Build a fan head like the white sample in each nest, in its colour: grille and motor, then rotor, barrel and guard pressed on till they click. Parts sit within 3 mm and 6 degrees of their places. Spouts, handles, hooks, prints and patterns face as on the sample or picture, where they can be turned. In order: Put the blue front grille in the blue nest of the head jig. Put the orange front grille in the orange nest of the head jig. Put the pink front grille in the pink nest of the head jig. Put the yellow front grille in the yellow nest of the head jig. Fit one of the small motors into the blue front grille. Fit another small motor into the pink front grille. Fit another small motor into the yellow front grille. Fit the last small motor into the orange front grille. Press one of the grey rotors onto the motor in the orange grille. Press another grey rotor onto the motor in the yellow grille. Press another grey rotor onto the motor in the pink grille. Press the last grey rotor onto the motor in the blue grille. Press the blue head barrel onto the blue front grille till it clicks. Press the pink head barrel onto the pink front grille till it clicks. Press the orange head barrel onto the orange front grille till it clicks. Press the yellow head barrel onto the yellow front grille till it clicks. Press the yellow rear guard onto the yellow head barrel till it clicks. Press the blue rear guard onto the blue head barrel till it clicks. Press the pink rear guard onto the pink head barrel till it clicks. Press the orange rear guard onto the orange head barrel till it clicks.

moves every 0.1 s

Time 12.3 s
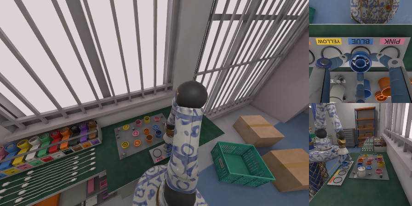C539 R524684348500600500400500509050t500467647i528517646m470517646e527547315

R499507501
R499515501
R499516501
R500512500
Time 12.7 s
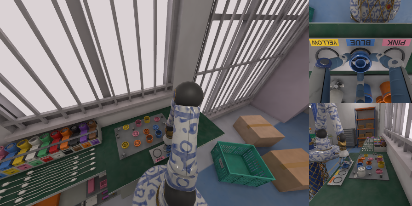C539 R524689348500600499400500509050t500467647i528517646m470517646e526550320

R500508500
R500505500
R500504500
R500503500
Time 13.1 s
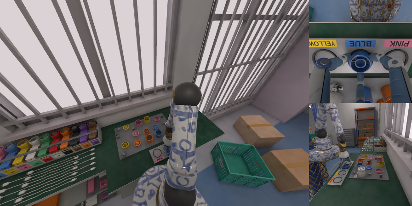C539 R524691348500600500400500509050t500467647i528517646m471516646e526552323

Rt500510497i490494497m510493497
hold
hold
Rt500505499i495497499m505497499
R500500500t500499500i499500500m501500500
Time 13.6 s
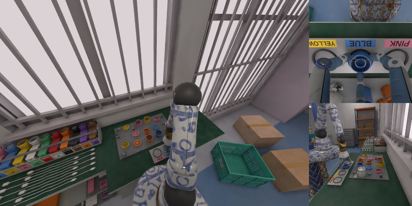C539 R524692348500600500400500509050t500467647i529517647m471516646e526552323

Ri501500500m499500500
R500499500t500498500i501501500m499501500
R499494501t500498500i502501500m498501500
R497487502t500498500i502502500m498501500
R491480508t500495499i504503499m495503500
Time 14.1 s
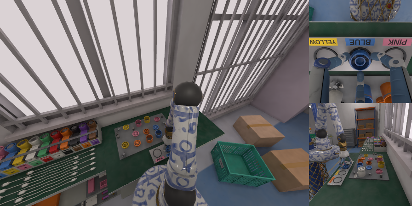C539 R523689349500600500400500509056t500464647i531518647m469518646e526550320

R484476515t500496500i504502500m497502501
R474478522t500497500
R467484528t500499500m499501500
R463490532
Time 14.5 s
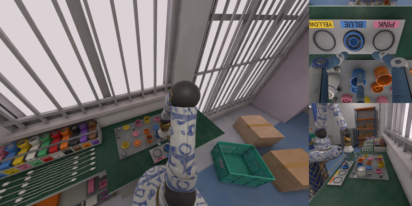C539 R513680357500600500400500509064t500460647i535520647m465520647e521548317

R462494533
R462497533
R462499533
R462502533
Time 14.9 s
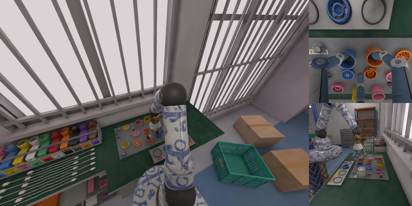C539 R497678372500600499400500509064t500459647i535520647m465520646e513553324

R463504532
R467508529
R473511524
R482513516
